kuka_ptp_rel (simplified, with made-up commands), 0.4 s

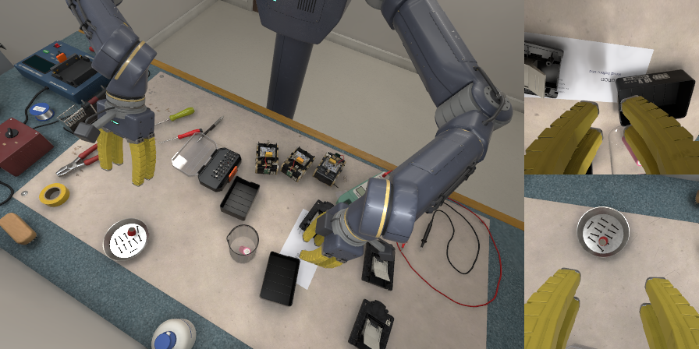R joints 87 24 -84 83 -147 95 31, 777 -118 162, 47 0 -88, -1 -100 0, 61. L joints 78 41 -75 71 -123 98 -82, 733 319 95, 12 -21 -97, 98 18 8, 21. Camera 926 233 660, -49 -14 -86, -42 91 8

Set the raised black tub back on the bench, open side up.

R: PTP_REL {A1 -0.03, A2 -0.01, A3 0.01, A4 -0.10, A5 0.03, A6 -0.06, A7 -0.05}
R: GRIP(60.1)
L: PTP_REL {A1 2.75, A2 5.44, A3 0.03, A4 9.15, A5 0.58, A6 3.74, A7 2.67}
L: GRIP(60.2)
